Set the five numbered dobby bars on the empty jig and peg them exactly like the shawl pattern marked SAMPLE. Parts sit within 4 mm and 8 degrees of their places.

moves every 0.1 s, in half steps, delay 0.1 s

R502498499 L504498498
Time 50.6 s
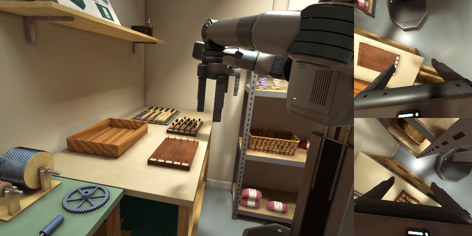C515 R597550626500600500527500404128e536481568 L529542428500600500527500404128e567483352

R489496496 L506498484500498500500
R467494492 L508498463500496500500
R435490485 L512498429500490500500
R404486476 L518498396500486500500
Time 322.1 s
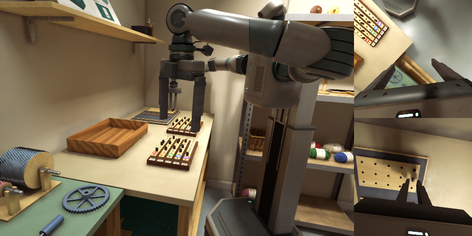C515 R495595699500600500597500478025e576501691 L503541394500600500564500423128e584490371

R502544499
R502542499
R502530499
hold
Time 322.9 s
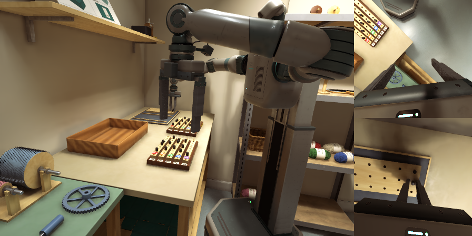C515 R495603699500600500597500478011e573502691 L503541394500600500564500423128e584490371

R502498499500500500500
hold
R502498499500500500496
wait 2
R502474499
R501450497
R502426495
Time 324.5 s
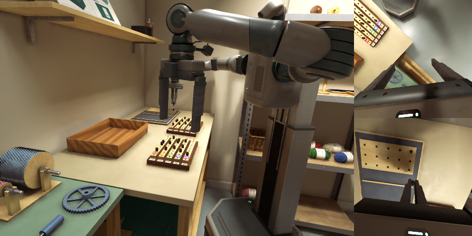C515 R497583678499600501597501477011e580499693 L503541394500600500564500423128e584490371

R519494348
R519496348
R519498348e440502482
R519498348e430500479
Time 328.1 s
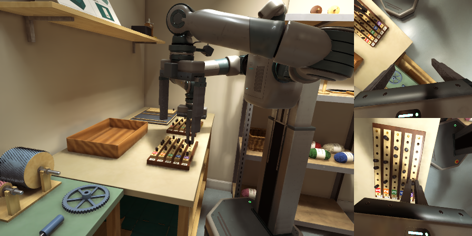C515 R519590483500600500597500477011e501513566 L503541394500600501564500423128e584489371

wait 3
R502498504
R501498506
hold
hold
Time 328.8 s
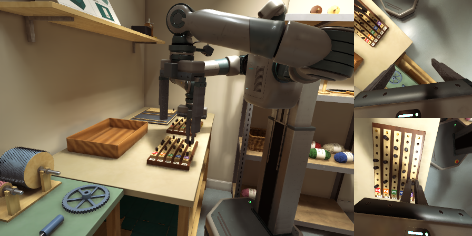C515 R519590483500600500597500477011e501513565 L503541394500600501564500423128e584489371

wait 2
R502508504
R502518504
R502524504
R501524502
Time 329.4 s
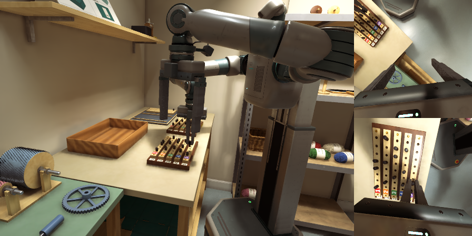C515 R519591484500600500597500477011e501514566 L503541394500600501564500423128e584489371

R501524502
R501526502
R502528504
R501526502
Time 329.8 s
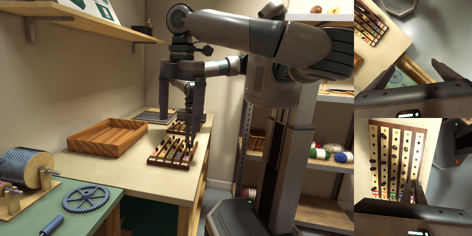C515 R519596484500600500597500477011e502516566 L503541394500600501564500423128e584489371

R501518502
hold
hold
hold
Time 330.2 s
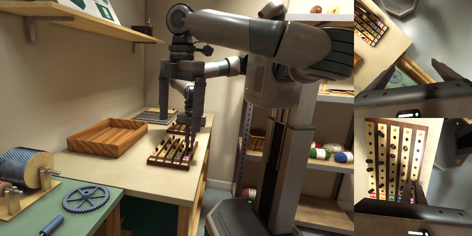C515 R519599484500600500597500477011e502519566 L503541394500600501564500423128e584489371

hold
R503500501500500500514
hold
hold
hold
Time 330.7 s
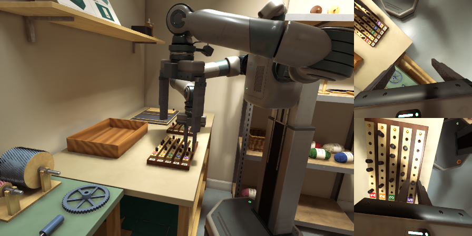C515 R519599483500600500597500477025e502519566 L503541394500600501564500423128e584489371

R502494504
R502474504e496482502
R501452506e493466504
R499436521
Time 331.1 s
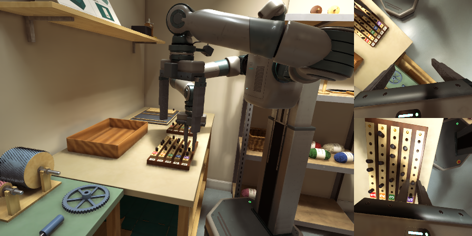C515 R519598484500600500597500477025e502518566 L503541394500600501564500423128e584489371

R499432543
R495444580
R491460614
R490476639
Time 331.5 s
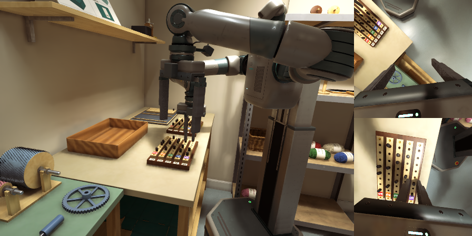C515 R519588491499600500597501477025e500511571 L503541394500600501564501423128e584490371

R488486648e495484645
R488492653
R491494654
R491496654
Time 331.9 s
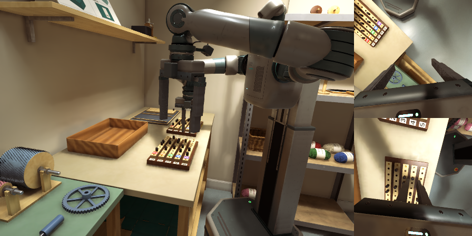C515 R516586514499600500597501478025e499509594 L503541394500600501564500423128e584489371

R489498655
R489500655
R489500655e552486657
R489500655
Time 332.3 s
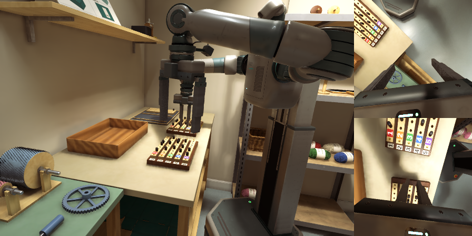C515 R514586538500600500597500478025e503508619 L503541394500600501564500423128e584489371

R489498655
R489498655
R489498655
R489498655
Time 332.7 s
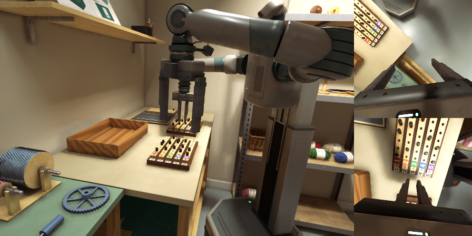C515 R511586563500600500597500478025e514505644 L503541394500600501564500423128e584489371

R491498654
R491498654e612484615
R489500655e616484606
R488498653e618486596
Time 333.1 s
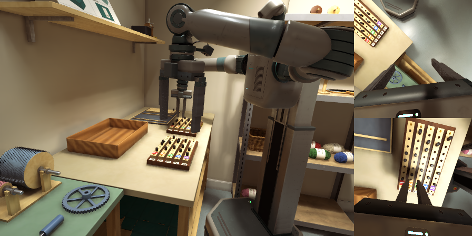C515 R509586587500600500597500478025e531504665 L503541394500600501564500423128e584489371

R488498653e616490583
R488498653e613490572
R488498653e611492564
R488498653e603494552
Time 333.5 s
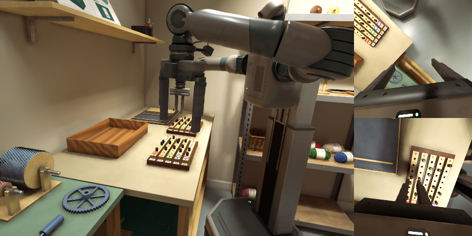C515 R507586611500600500597500478025e550501680 L503541394500600501564500423128e584489371

R491500654e597494544
R489498655
R491498654
R490498652
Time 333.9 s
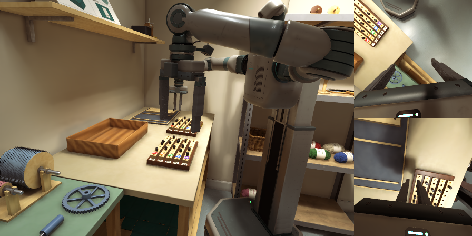C515 R504586636500600500597500478025e567500688 L503541394500600501564500423128e584489371

R488498653
R488498653
R488498653
R488500653
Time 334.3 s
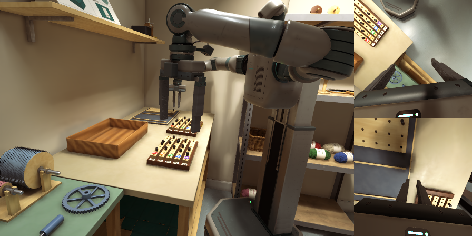C515 R502586660500600499597500478025e578500692 L503541394500600501564500423128e584489371

R490504652
R490512652
R491522649
R490534643
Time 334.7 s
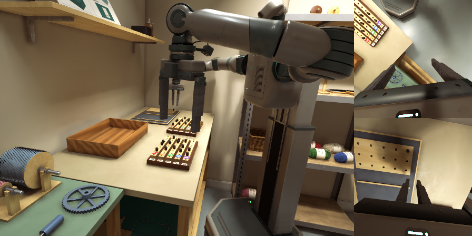C515 R499587684500600499597500478025e582499693 L503541394500600500564500423128e584489371

R491542631
R491540609
R494532583
R498518550
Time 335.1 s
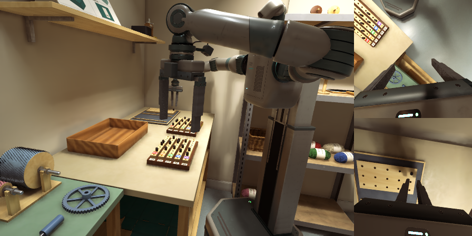C515 R497593704500600499597500477025e579500692 L503541394500600500564500423128e584489371

hold
R501500506
hold
hold
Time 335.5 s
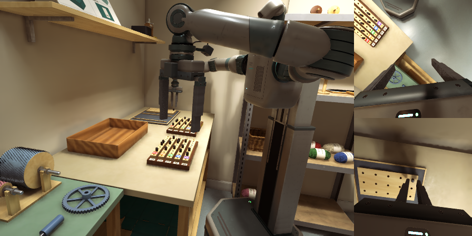C515 R497595709500600500597500477025e577501692 L503541394500600500564500423128e584489371

hold
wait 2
R502498495
hold
hold
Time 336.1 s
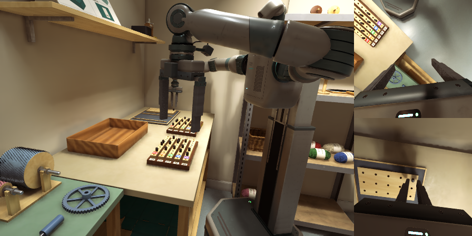C515 R497595709500600500597500478025e577501692 L503541394500600500564500423128e584489371

hold
hold
R502514499
R502530499
R502542499
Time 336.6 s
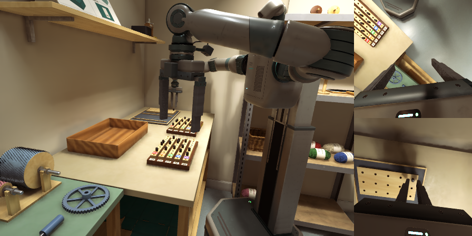C515 R497596709500600500597500477025e576501692 L503541394500600500564500423128e584489371

R502542499
R502530499
hold
hold
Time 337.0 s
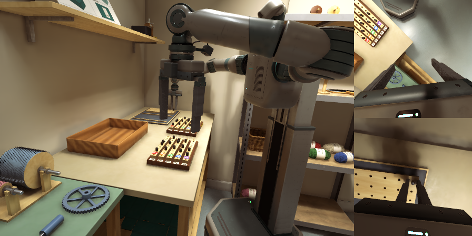C515 R497603709500600500597500477025e574503691 L503541394500600500564500423128e584489371

R502498499500500500483
hold
hold
hold
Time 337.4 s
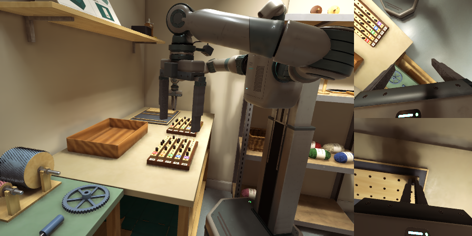C515 R497603709500600500597500477011e574503691 L503541394500600500564500423128e584489371

hold
R501496497500500500496
hold
hold
R502498499
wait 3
R502474499
R502450499
R502424495
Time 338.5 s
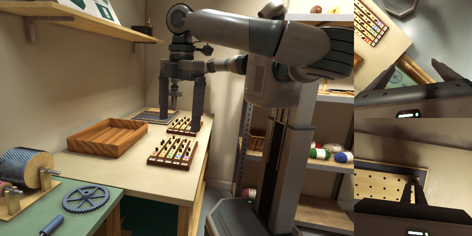C515 R497603709500600500597500477011e574503691 L503541394500600500564500423128e584489371

R504412485
R508416454
R511426421
R514442388
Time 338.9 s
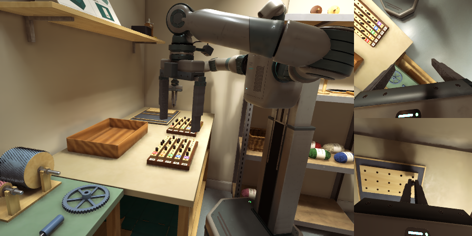C515 R497591706500600500597500477011e578500692 L503541394500600500564500423128e584489371

R515454368
R518468355
R518480351
R521490347
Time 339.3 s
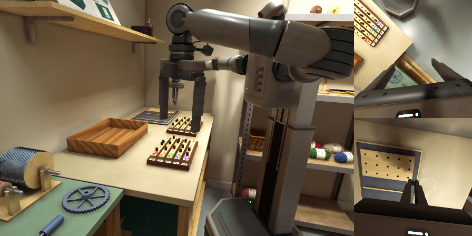C515 R499583687500600501597501477011e583499693 L503541394500600500564500423128e584489371

R520494345
R519496344
R517498345
R520500345
